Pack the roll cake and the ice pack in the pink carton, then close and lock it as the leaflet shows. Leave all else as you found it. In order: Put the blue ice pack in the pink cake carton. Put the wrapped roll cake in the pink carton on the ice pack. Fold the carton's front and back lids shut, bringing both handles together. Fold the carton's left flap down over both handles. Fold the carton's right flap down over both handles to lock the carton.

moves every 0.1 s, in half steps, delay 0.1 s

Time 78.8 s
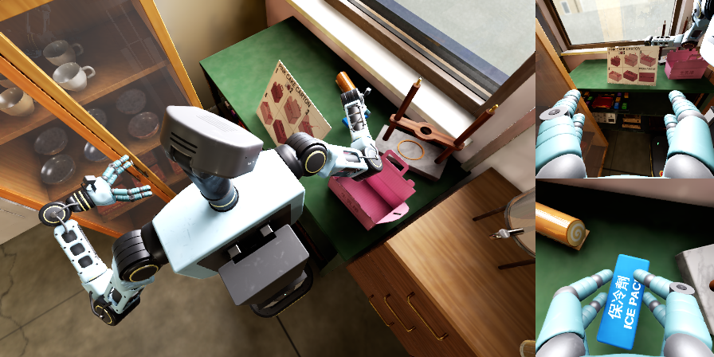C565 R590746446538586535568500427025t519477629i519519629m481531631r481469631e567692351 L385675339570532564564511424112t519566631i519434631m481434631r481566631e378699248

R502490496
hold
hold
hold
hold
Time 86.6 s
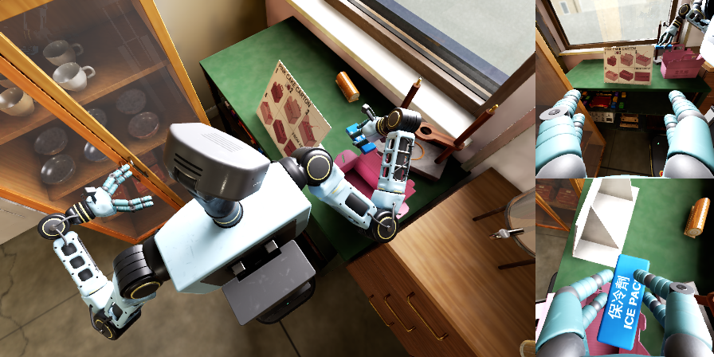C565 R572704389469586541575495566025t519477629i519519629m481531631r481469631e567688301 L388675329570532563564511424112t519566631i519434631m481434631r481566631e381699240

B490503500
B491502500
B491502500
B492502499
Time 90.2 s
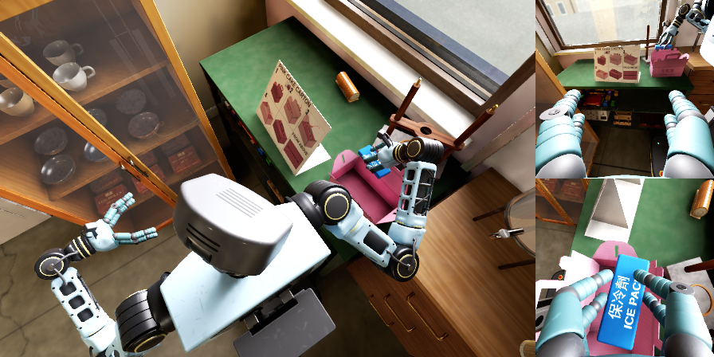C565 R580704365469586541575495566025t519477629i519519629m481531631r481469631e575688276 L396675306571532563563511423112t519566631i519434631m481434631r481566631e388699216

B495501500
B493502500
B492502500
B491502500
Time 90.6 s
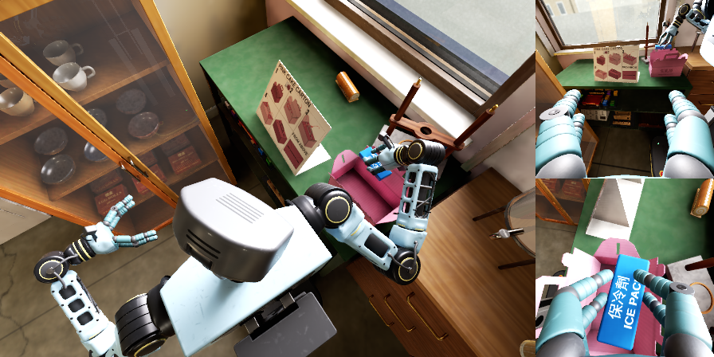C565 R580704362469586541575495566025t519477629i519519629m481531631r481469631e576688273 L397675303571532563563511424112t519566631i519434631m481434631r481566631e389699213

B490503499
B490503499
B491503500
B491502500
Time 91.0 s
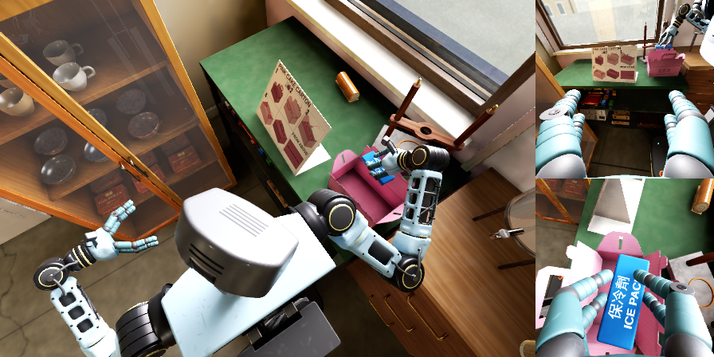C565 R582704357469586542575495566025t519477629i519519629m481531631r481469631e577688269 L398675299571532563563511423112t519566631i519434631m481434631r481566631e390699209

B492502500
B493502500
B495501500
B497501500
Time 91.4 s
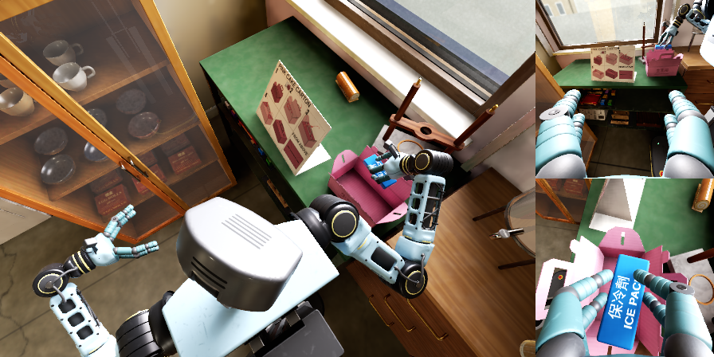C565 R583704354469586542575495566025t519477629i519519629m481531631r481469631e578688265 L399675296571532563563511423112t519566631i519434631m481434631r481566631e391699206

hold
hold
hold
hold
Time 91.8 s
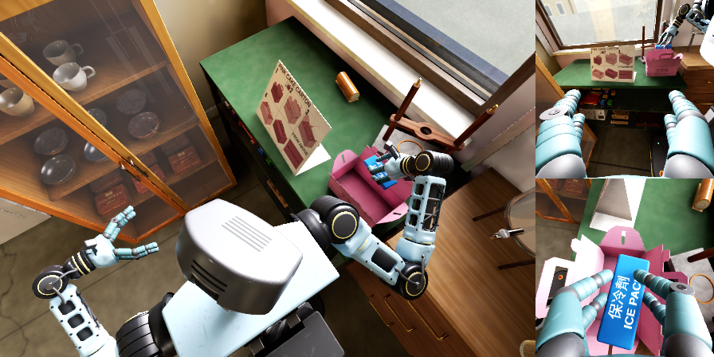C565 R583704354469586541575495566025t519477629i519519629m481531631r481469631e578688265 L399675296571532563563511423112t519566631i519434631m481434631r481566631e391699206

hold
hold
hold
hold
hold
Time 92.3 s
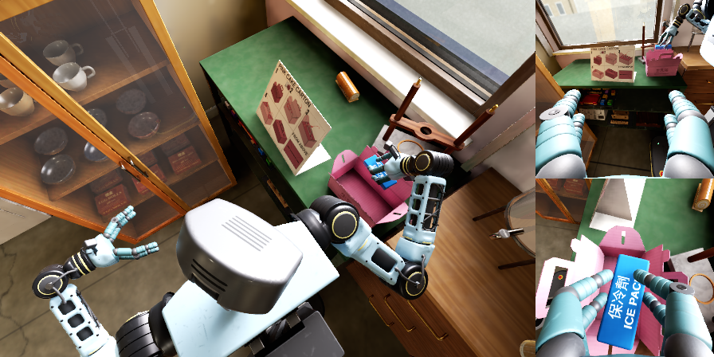C565 R583704354469586542575495566025t519477629i519519629m481531631r481469631e578688265 L399675296571532563563511423112t519566631i519434631m481434631r481566631e391699206

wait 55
R497510507497502502500
R493522512494504502500
R489544519491508501500
R486564522490510499500
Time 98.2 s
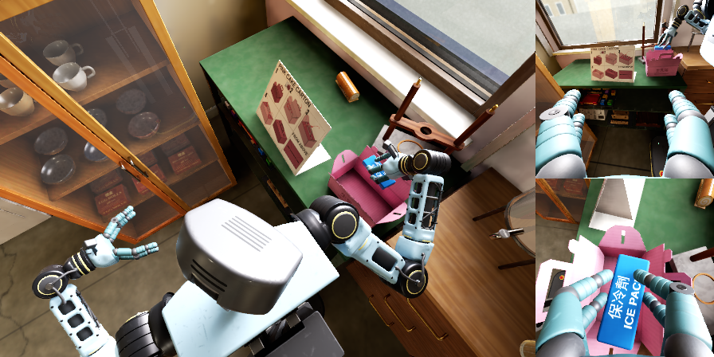C565 R582708356469587539577498564025t519477629i519519629m481531631r481469631e578689267 L399675296571532563563511423112t519566631i519434631m481434631r481566631e391699206

R483586514493506497500
R486600500499502496500
R490604485507498496500
R496600476512494497500
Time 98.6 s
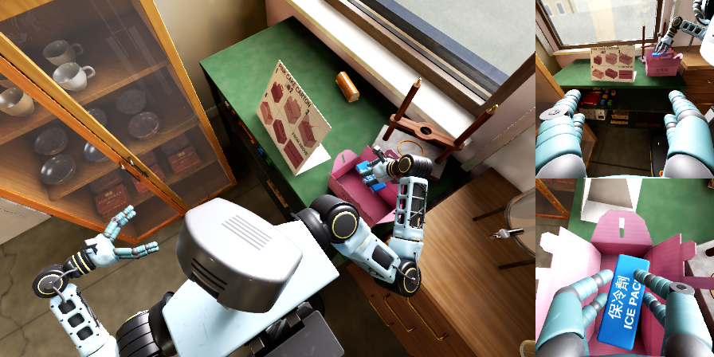C565 R579722358472588538578498562025t519477629i519519629m481532631r481469631e576691266 L399675296571532563563511423112t519566631i519434631m481434631r481566631e391699206

R500594478510492501500
R502592484507494503500
R501590494
R502588499
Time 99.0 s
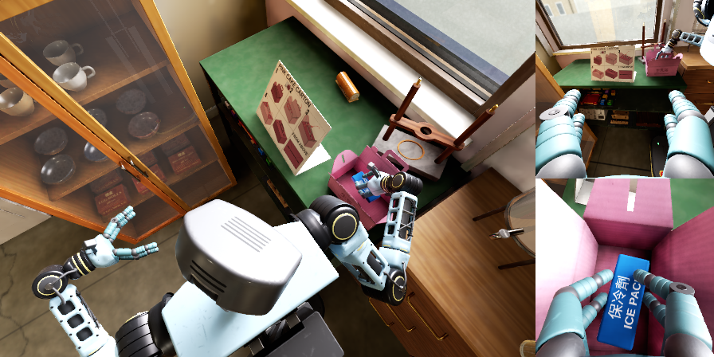C565 R579742354469585542576495565025t519477629i519519629m481531631r481469631e566696261 L399675295571532563563511423112t519566631i519434631m481434631r481566631e391699206

R500578500
R500566500
R499550498
R499536498
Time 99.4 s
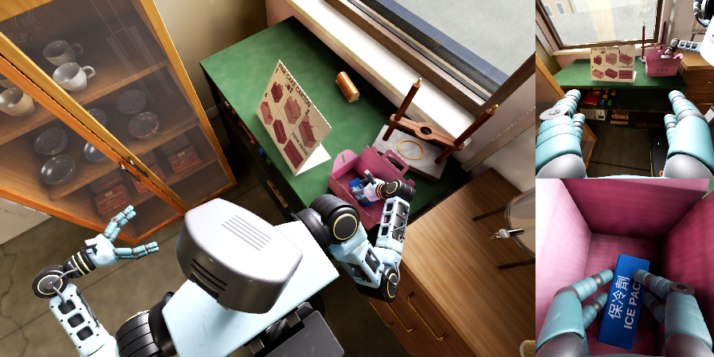C565 R579754355469585542576495565025t519477629i519519629m481531631r481469631e564699262 L399675296571532563563511423112t519566631i519434631m481434631r481566631e391699206

R502522499
R502512499
hold
R500502500
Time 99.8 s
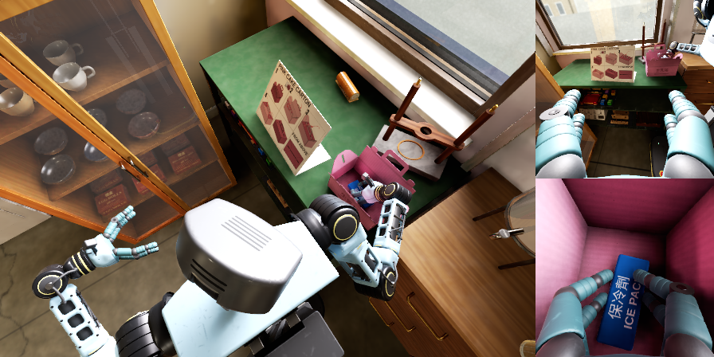C565 R579758354469585542576495565025t519477629i519519629m481531631r481469631e563700263 L399675296571532563563511423112t519566631i519434631m481434631r481566631e391699206

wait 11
Rt500497501i500503501m500491499r500509499
Rt500491502i500512502m500499500r500501500
Rt500486502i500518502m500505500r500494500
Rt500488501i500516501m500506500r500493500
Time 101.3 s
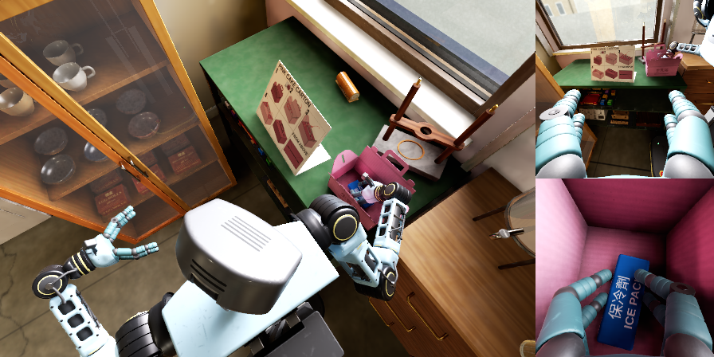C565 R579758354470586542576495565037t519472631i519525630m481533631r481468631e563700263 L399675296571532563563511423112t519566631i519434631m481434631r481566631e391699206

Rm500506500r500493500
Ri500505500m500504500r500496500
Rm500502500r500499500
hold
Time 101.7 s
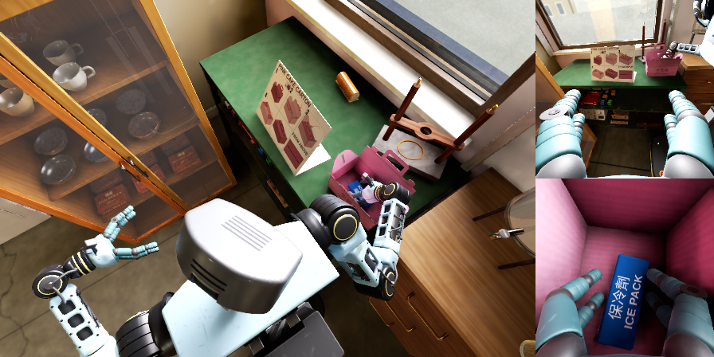C565 R579758354470585542576495565060t519462631i519538631m481539631r481461631e563700263 L399675296571532563563511423112t519566631i519434631m481434631r481566631e391699206

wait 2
R500496500
R499490498
R499478498
R499466498
R499448498
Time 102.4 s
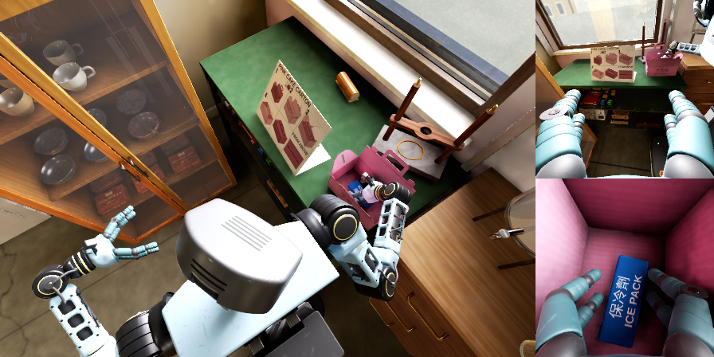C565 R579755354470585542576495565060t519462631i519538631m481539631r481461631e564699262 L399675296571532563563511423112t519566631i519434631m481434631r481566631e391699206

R500432500
R498420501501500497500
R498412504t500496500i500504500m500503500r500497500
R491410516502502492500t500492500i500508500m500507500r500493500
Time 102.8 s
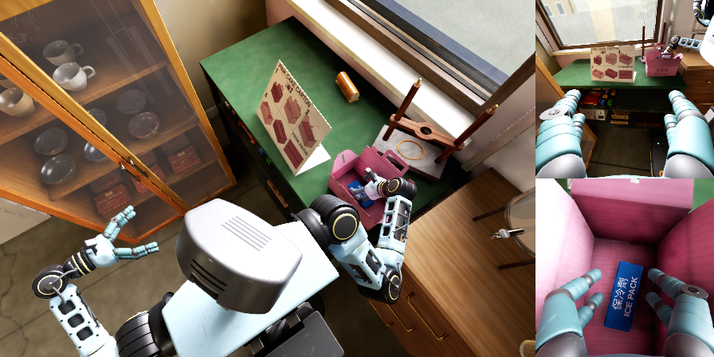C565 R579745354470586542576494565060t519462631i519538631m481539631r481461631e565697261 L399675296571532563563511423112t519566631i519434631m481434631r481566631e391699206

R487412528500504486500
R479418548498506475500
R473422564494508470500
R472428581489510466500
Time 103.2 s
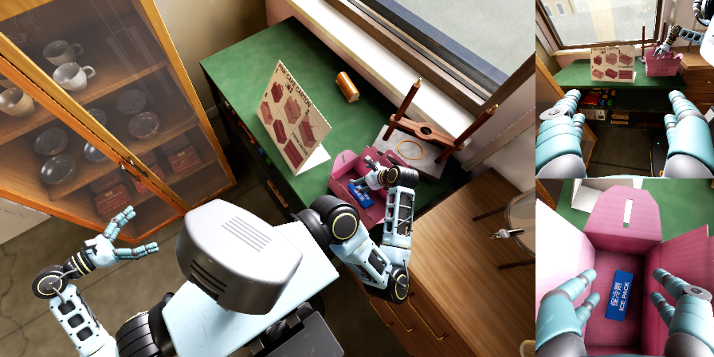C565 R577728360481589542577486563075t519454631i519545631m481545631r481455631e573694266 L399675295571532563563511423112t519566631i519434631m481434631r481566631e391699206

R473434593484510470500
R481446604479510473500
R488460612476512478500
R500476615471512486500e541436672
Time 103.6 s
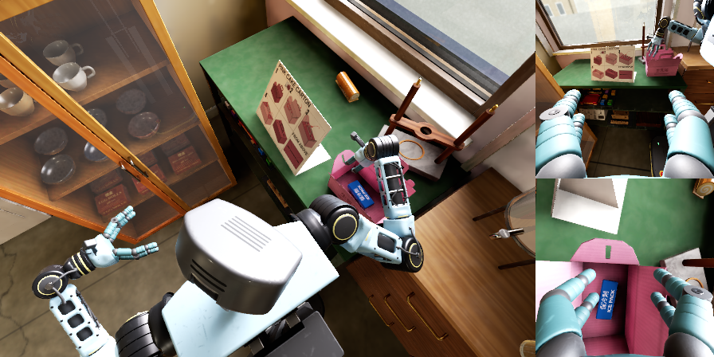C565 R573717377500595533577479560075t519454631i519546631m481545631r481455631e585689292 L399675296571532563563511423112t519566631i519434631m481434631r481566631e391699206

R511490618468512492500e524424665
R523502617467512501500e507410657
R531510611466512503500
R533508589473510503500
